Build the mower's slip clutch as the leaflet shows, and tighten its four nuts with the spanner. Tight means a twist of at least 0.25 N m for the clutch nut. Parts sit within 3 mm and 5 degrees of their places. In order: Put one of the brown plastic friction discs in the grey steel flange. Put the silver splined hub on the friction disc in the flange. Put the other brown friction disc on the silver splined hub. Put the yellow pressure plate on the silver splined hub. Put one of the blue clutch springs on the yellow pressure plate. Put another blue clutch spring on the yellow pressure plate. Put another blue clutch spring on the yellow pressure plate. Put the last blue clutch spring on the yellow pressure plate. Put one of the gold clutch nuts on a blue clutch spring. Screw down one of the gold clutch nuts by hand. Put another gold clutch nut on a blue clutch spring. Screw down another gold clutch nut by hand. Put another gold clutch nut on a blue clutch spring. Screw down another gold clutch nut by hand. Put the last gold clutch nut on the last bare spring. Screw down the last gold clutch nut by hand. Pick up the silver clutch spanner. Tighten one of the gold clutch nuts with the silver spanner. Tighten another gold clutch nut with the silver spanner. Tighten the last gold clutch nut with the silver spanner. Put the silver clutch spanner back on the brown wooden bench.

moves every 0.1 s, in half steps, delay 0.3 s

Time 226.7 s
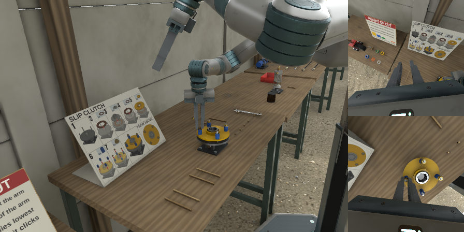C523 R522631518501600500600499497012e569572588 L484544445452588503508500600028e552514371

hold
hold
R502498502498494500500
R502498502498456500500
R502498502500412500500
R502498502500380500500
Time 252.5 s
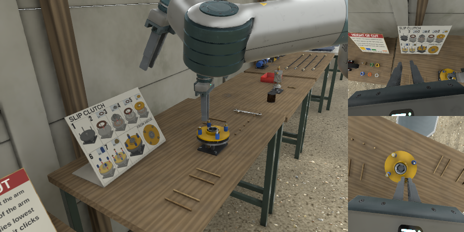C523 R530620515500600500456500410012e592531570 L475544451456588520542500591028e512514359

B492544461
B493535468
B495525477
B497515486
hold
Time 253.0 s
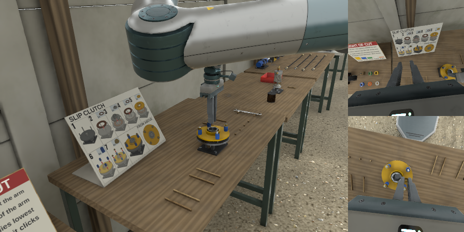C523 R536620509500600500443500418012e606531554 L471545454460588527556500583028e493514358

hold
hold
hold
hold
hold
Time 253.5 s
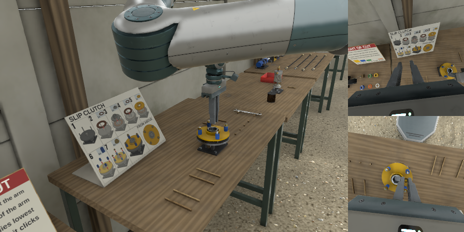C523 R537621509500600500441500419012e608531551 L471544456461588527558501581028e490514358

hold
hold
hold
R504506505500498500500
R507512508500496500500
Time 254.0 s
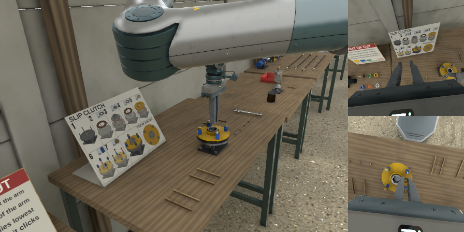C523 R537620508500600500441500419012e608531551 L471544455461588528558500582028e491514358

R505520506
R505520503
R503518500
R503512500
R503508500
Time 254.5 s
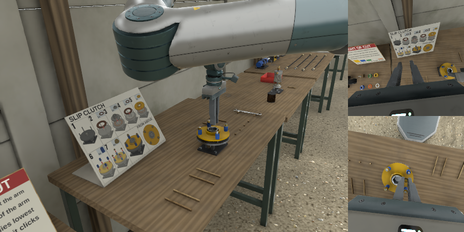C523 R537623510500600500442500418012e608533551 L471544456461588528558500582028e490514358

R504506499
hold
hold
hold
R511498488
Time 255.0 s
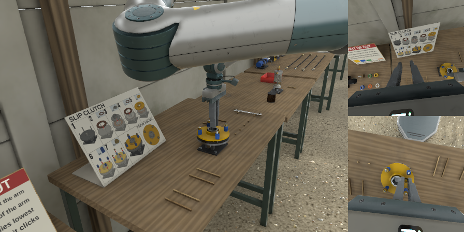C523 R537626510500600500442500418012e608534551 L471544456461588528558500582028e490514358

R517498477
R522500473
R517504477498498501500
R514510485
R508516493
R504518499
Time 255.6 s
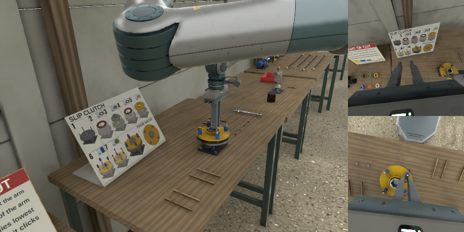C523 R540626506500600500442500418012e608535551 L471544456461588528558500582028e490514358

R503518500
R503512500
hold
hold
hold
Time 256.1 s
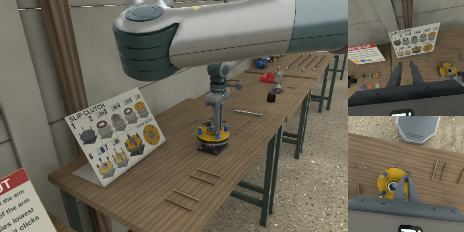C523 R540629505500600499443499418012e609537550 L471544456461588528558500582028e490514358

R503500500502516499500
R503500500502532499500
R503500500500544500500
R503500500500546500500
R503500503500548500500
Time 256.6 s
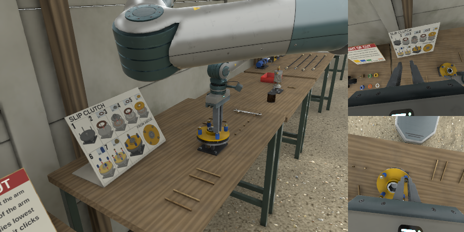C523 R540630505500600500437500422012e608538550 L471544456461588528558500582028e490514358

R503500503500552500500
R503500503500576500500
R503500503500604500500
R503500503500624500500
R503500503500632500500
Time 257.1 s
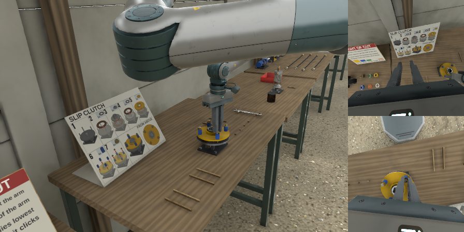C523 R540630505500600500412500452012e609540549 L471544455461588528558500582028e490514358

R505500503500634500500
R505498503500634500500
R505498503500634500500
R505498503502634499500
R507498502502634499500
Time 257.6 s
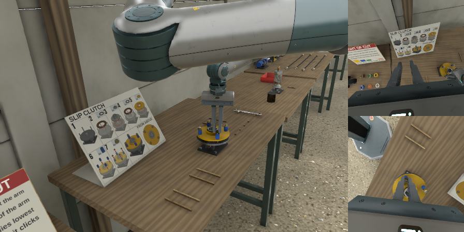C523 R540630505500600500410500543012e612546548 L471544456461588528558500582028e490514358

R507498502502634499500
R507498502500634500500
R507498502500634500500
R508498501500634500500
R508498501499634498500
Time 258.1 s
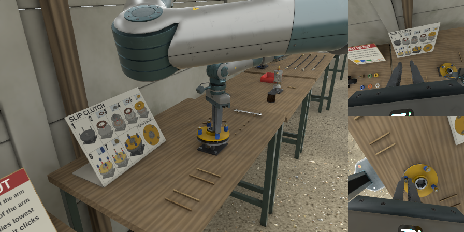C523 R540630505500600500485500599012e614553546 L471544456461588528558500582028e490514358

R507498499499634498500
R507498499499636498500
R507498499500636497500
R507498499499634498500
R507498499499634498500
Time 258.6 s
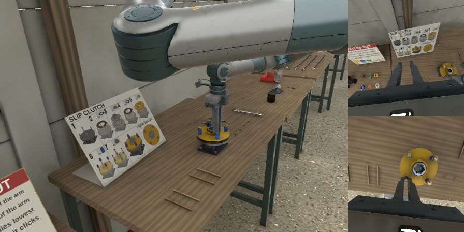C523 R540630505500600500575500567012e617562543 L471544456461588528558500582028e490514358

R506498498499634498500
R506498498499634498500
R506498498500626500500
R504498499500590500500
R504498499500548500500
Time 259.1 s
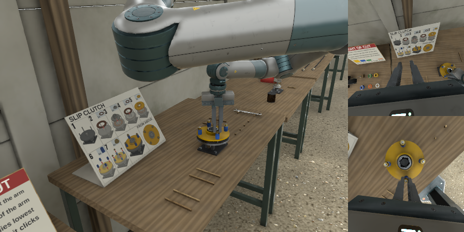C523 R540630505500600500599500484012e618569538 L471544456461588528558500582028e490514358

hold
hold
hold
R504498499499500498510
hold
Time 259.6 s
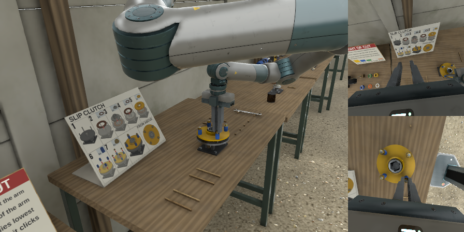C523 R540630505500600500579500439012e620575534 L471544456461588528558500582028e491514358

hold
hold
R501498502500494500500
R503498500501456502500
R503498500501412502500
R503498500498380501500
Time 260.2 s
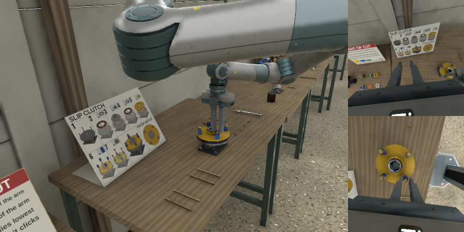C523 R540630505501600499579499439022e619575534 L471544456461588528558500582028e491514358

R502498499498368501500
R503498500498366501500
R503498500500366500500
R503498500500366500500
R503498500500364500500
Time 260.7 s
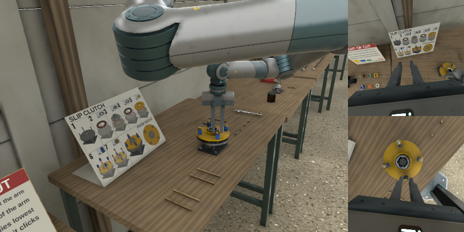C523 R540630505500600500600500505022e618567539 L471544456461588528558500582028e490514358

R503498500500364500500
R503498500500364500500
R503498500499364498500
R503496500499364498500
R503496500498366501500
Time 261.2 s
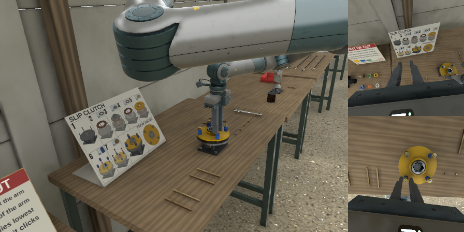C523 R540630505500600501550499587022e615558544 L471544456461588528558500582028e490514358

R503498500498366501500
R503498500498366501500
R502498499500364500500
R503498500500364500500
R502498499500364500500
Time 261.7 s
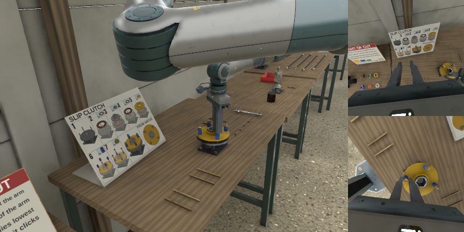C523 R540630505500600500453500588022e613550547 L471544456461588528558500582028e491514358

R503498500500364500500
R503498500500364500500
R504498499500364500500
R503498500500364500500
R504498499500366500500
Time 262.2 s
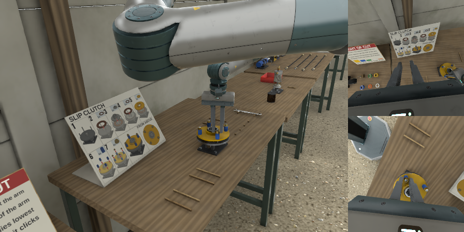C523 R540630505500600500400500508022e611543549 L471544456461588528558500582028e490514358

R503498500500366500500
R503498500500364500500
R502496499500372500500
R503498500500408500500
hold
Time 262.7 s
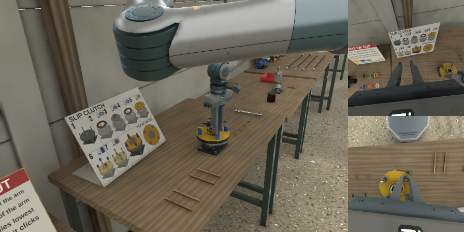C523 R540630505500600500440500420022e608537550 L471544456461588528558500582028e490514358

hold
hold
hold
R503498500500500500487
hold
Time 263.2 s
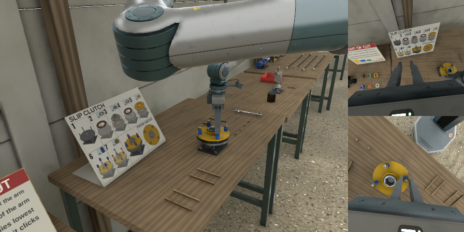C523 R540630505500600499486499401022e607535550 L471544456461588528558500582028e490514358

hold
hold
R503500500500508500500
R503500500500546500496
R503500500500588500500
R503500500500620500500
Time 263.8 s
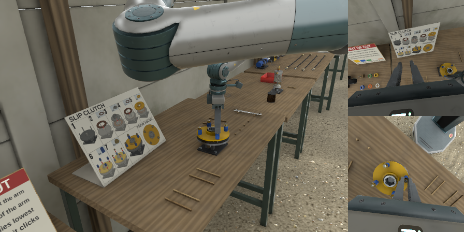C523 R540630505500600499486499401013e607535550 L471544456461588528558500582028e490514358

R503500500500632500500
R503500500500634500500
R503498503500634500500
R504498502500636500500
R504498502500636500500
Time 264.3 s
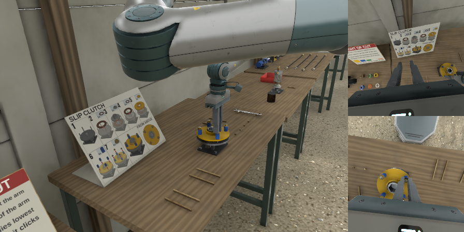C523 R540630505500600500425500434012e609539549 L471544456461588528558500582028e490514358

R504498502500636500500
R504498502500636500500
R505498503500636500500
R505498503500636500500
R505498503500636500500
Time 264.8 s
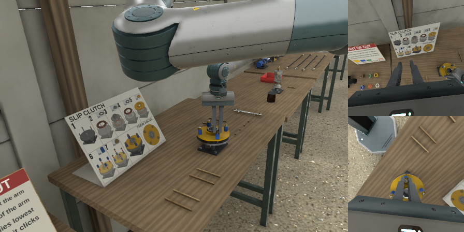C523 R540630505500600500404500527012e612546548 L471544456461588528558500582028e490514358

R507498502502636499500e505528488
R507498502502636499500
R507498502500634497500
R507498502499634498500
R508498501500636500500
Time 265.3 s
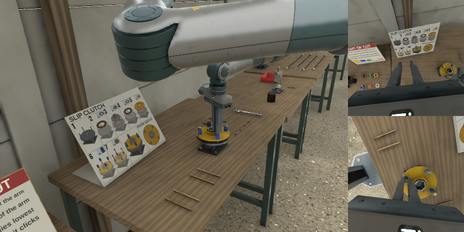C523 R540630505500600500472500596012e614553546 L471544456461588528558500582028e490514358

R507498499500636500500
R507498499502636499500
R507498499499634498500
R507498499499636498500
R507498499499636498500
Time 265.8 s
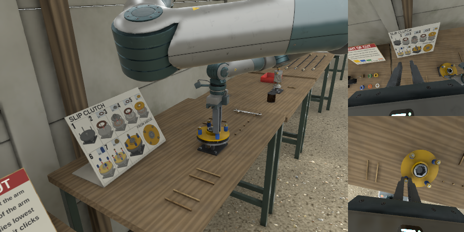C523 R540631505500600500566500575012e617561543 L471544456461588528558500582028e490514358

R506498498499636498500
R506498498499634498500
R504498499499628498500
R504498499499590498500
R504498499500548500500
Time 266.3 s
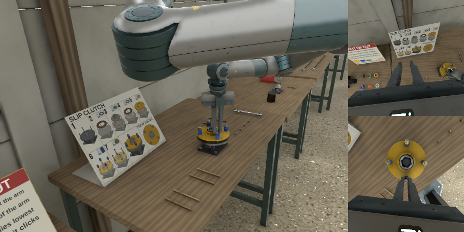C523 R540631505500600500599500484012e619570537 L471544456461588528558500582028e491514358

hold
hold
hold
R504498499500500500510
hold
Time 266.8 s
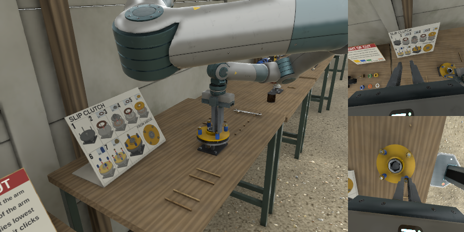C523 R540631505500600500579500438012e620574534 L471544456461588528558500582028e491514358

hold
hold
R502498499500492500500
R502498499500454500500
R502498499500412500500
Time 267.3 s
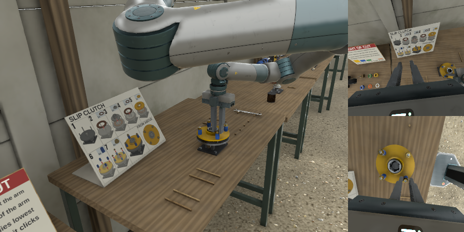C523 R540631505500600500579500438022e620574534 L471544456461588528558500582028e491514358

R501498502500380500500
R504498502500368500500
R504498502500366500500
R504498502500364500500
R503498500499364498500
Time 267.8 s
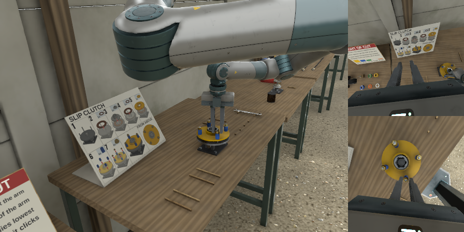C523 R540631505500600500600500494022e618568538 L471544456461588528558500582028e491514358

R503498500499364498500
R503498500498366501500
R503496500498366501500
R503496500498364501500
R503496500500364500500
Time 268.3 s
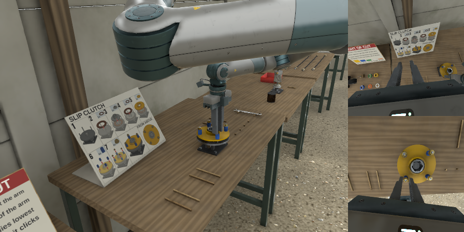C523 R540631505501600500558499581022e615559544 L471544456461588528558500582028e490514358

R502498499500364500500
R502498499500364500500
R502498499499364498500
R503498500499366498500
R503498500500366500500
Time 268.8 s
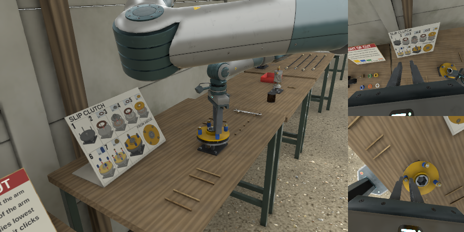C523 R540631505500600501462499593022e613551547 L471544456461588528558500582028e490514358

R503498500498364501500
R503498500498364501500
R503498500500364500500
R503498500500364500500
R502498499500364500500
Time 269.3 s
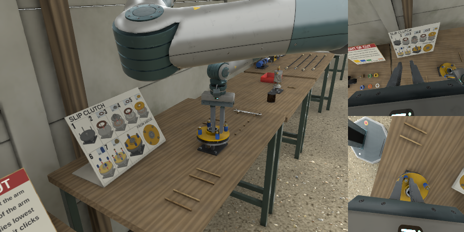C523 R540631505500600500402500518022e611544549 L471544456461588528558500582028e490514358

R504498499500366500500
R503498500500366500500
R504498499500364500500
R503496500500372500500
R503498500500408500500
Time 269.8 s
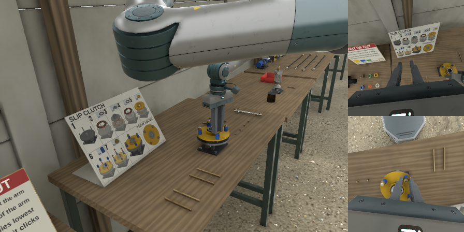C523 R540631505500600500432500426022e609538550 L471544456461588528558500582028e491514358

hold
R503498500
hold
hold
R503498500500500500487
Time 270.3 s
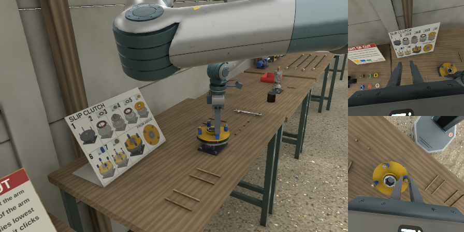C523 R540631505500600499486499401022e607534550 L471544456461588528558500582028e491514358

hold
hold
R503500500
R503500500500508500496
R503500500500546500500
R503500500500588500500
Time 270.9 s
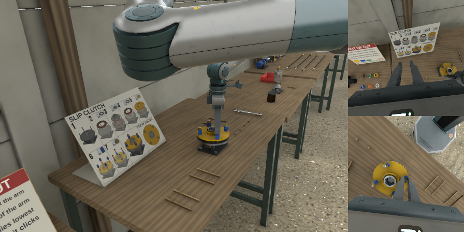C523 R540631505500600499486500401013e607534550 L471544456461588528558500582028e491514358

R503500500500620500500
R503500500500632500500
R503500500500636500500
R504500502500636500500
R504498502500636500500
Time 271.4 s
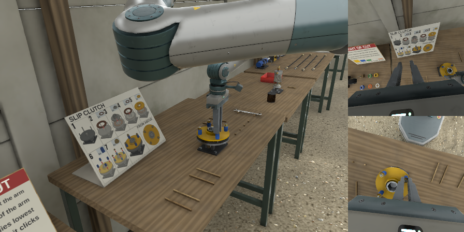C523 R540631505500600500432500426012e608538549 L471544456461588528558500582028e490514358

R504498502500636500500
R504498502500636500500
R504498502500636500500
R504498502500634500500
R505498503500636500500
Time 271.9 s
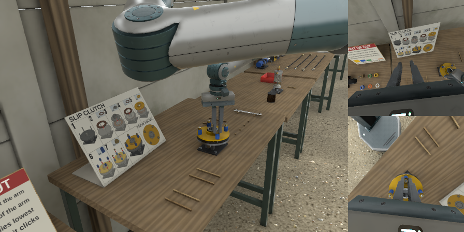C523 R540631505500600500402500518012e611544549 L471544456461588528558500582028e491514358

R507498502500636500500
R507498502502636499500
R507498502502636499500e505530488
R507498502500636497500
R506498500500636500500
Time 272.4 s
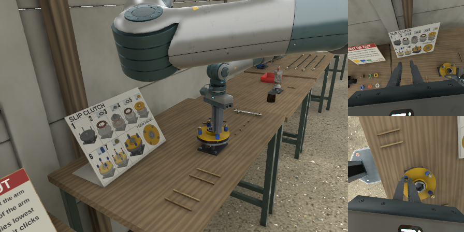C523 R540631505500600500462500593012e614552547 L471544456461588528558500582028e490514358

R506498500500634500500
R507498499500634500500
R507498499499634498500
R507498499499636498500
R507498499499636498500
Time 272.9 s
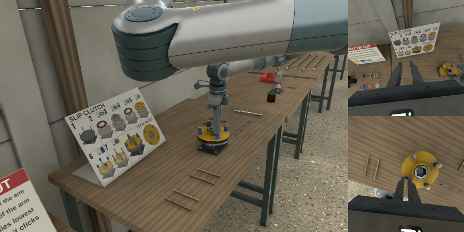C523 R540631505500600500558500581012e616559544 L471544456461588528558500582028e490514358

R507498499500636500500
R506498498500636500500
R504498499499636498500
R504498499499628498500
R504498499499590498500
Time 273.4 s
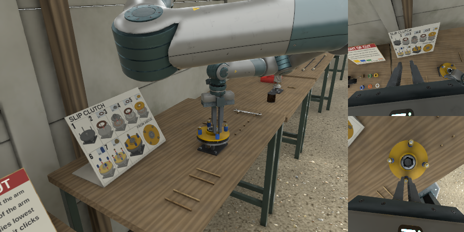C523 R540631505500600500600500494012e618568539 L471544456461588528558500582028e490514358

R504498499500548500500
hold
hold
hold
R504498499500498500510
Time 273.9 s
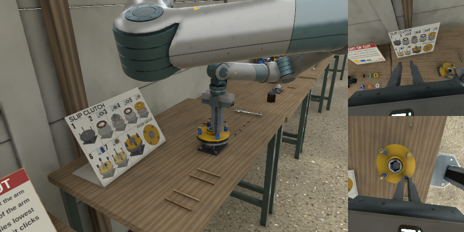C523 R540631505500600500579500438012e620574535 L471544456461588528558500582028e491514358

hold
hold
hold
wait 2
R503498500500494500500
R501498502500456500500
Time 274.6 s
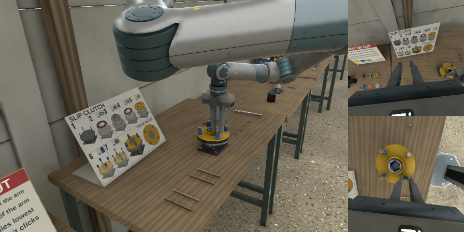C523 R540631505500600500579500439022e620574535 L471544456461588528558500582028e490514358

R501498502500412500500
R503498500500380500500
R503498500500368500500
R503498500500366500500
R503498500500366500500
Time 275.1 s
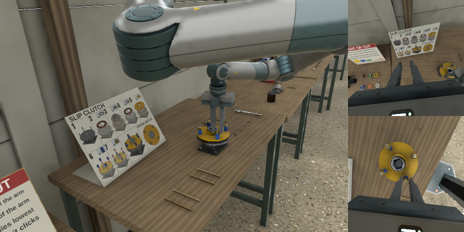C523 R540631505500600500597500475022e618570538 L471544456461588528558500582028e491514358

R503498500500364500500
R503498500499364498500
R503498500499364498500
R503496500497366500500
R503498500498366501500
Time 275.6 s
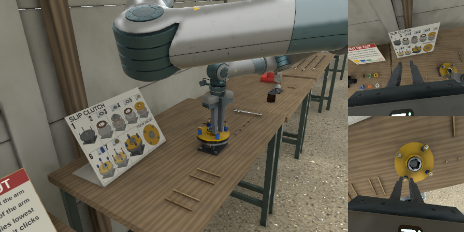C523 R540631505501600501573499568022e616560543 L471544456461588528558500582028e491514358

R503498500498364501500
R503498500500364500500
R503496500500364500500
R503498500500366500500
R503498500498364501500
